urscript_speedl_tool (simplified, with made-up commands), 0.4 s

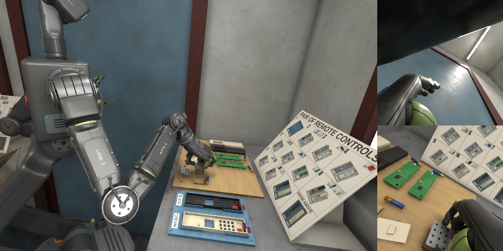R 75 400 659, 2 98 17, 100 0 -9, 24, tips 16 20 106, 16 74 108, 6 44 68, -10 42 60, -22 40 54. L -367 172 927, 82 -49 29, 50 86 6, 96, tips 15 12 123, 21 -106 124, 4 -106 125, -13 -107 122, -28 -104 102. Base. Camera 435, 3 33 94, 100 -8 0

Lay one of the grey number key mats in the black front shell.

right: speedl(in_tool([-0.020, 0.015, -0.040, 0.00, 0.00, 0.00]), a=5)
right: rq_move(200)
right: set_thumb([0.000, 0.000, 0.000])
right: set_index([0.000, 0.000, 0.000])
right: set_middle([0.000, 0.000, 0.000])
right: set_ring([0.000, 0.000, 0.000])
right: set_little([0.000, 0.000, 0.000])
left: speedl(in_tool([0.000, 0.000, 0.000, 0.00, 0.00, 0.00]), a=5)
left: rq_move(0)
left: set_thumb([0.000, 0.000, 0.000])
left: set_index([0.000, 0.000, 0.000])
left: set_middle([0.000, 0.000, 0.000])
left: set_ring([0.000, 0.000, 0.000])
left: set_little([0.000, 0.000, 0.000])
set_base([0.000, 0.000, 0.000])
